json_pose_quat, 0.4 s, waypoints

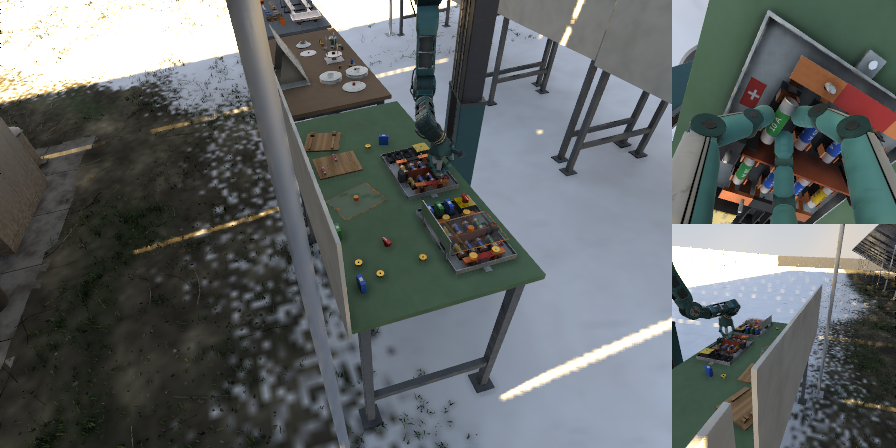R 65 372 896, 0 2 -100, 97 25 0, 19, tips 0 -19 152, 15 9 152, -15 8 152. Base. Camera 408 1679 1890, 6 -72 -69, -100 1 -9
{"arm": {"position": [0.065, 0.372, 0.896], "rotation": [0.009, -0.614, -0.789, -0.008], "gripper": 0.019, "thumb": [0.000, -0.019, 0.152], "index": [0.015, 0.009, 0.152], "middle": [-0.015, 0.008, 0.152]}, "base": [0.000, 0.000, 0.000]}

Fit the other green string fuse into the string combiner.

{"arm": {"position": [0.064, 0.373, 0.894], "thumb": [0.000, -0.018, 0.152], "index": [0.016, 0.009, 0.152], "middle": [-0.016, 0.009, 0.153]}, "base": [0.000, 0.000, -0.001]}
